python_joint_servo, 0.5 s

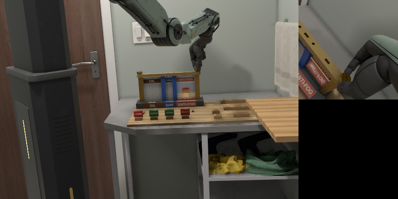R joints -19 47 55 28 -79 -51, 734 341 198, 1 0 -100, 33 94 0, 10, tips 23 35 149, 21 75 150, 8 54 84, -13 50 75. Torso joints 721. Base. Camera -390 -937 444, 53 82 -23, 83 -56 -7
arm.servo_j([-0.336, 0.828, 0.967, 0.491, -1.373, -0.890])
arm.gripper.move(0.010)
arm.move_thumb(0.023, 0.035, 0.149)
arm.move_index(0.021, 0.075, 0.150)
arm.move_middle(0.008, 0.054, 0.084)
arm.move_ring(-0.013, 0.050, 0.075)
torso.move(0.721)
base.move(0.000, 0.000, 0.000)

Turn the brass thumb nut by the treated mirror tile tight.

arm.servo_j([-0.337, 0.827, 0.969, 0.491, -1.374, -0.888])
arm.move_thumb(0.004, 0.037, 0.149)
arm.move_index(0.036, 0.075, 0.150)
arm.move_middle(0.008, 0.054, 0.083)
